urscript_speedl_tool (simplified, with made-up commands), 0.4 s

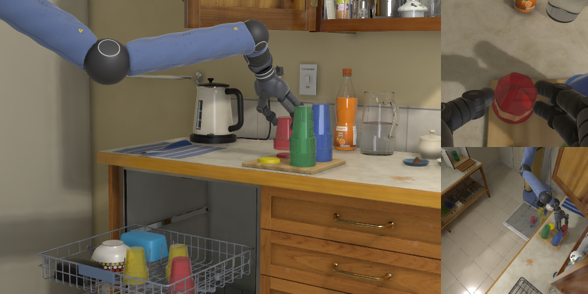R 203 221 2165, 37 81 46, 78 0 -62, 50, tips 0 -37 176, 15 36 178, -15 36 178. Base. Camera 694, 0 14 99, 100 -1 0

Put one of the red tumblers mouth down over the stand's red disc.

speedl(in_tool([-0.019, 0.007, 0.033, -0.01, -0.02, -0.01]), a=5)
rq_move(196)
set_thumb([0.000, 0.000, 0.000])
set_index([0.000, 0.000, 0.000])
set_middle([0.000, 0.000, 0.000])
set_base([0.000, 0.000, 0.000])
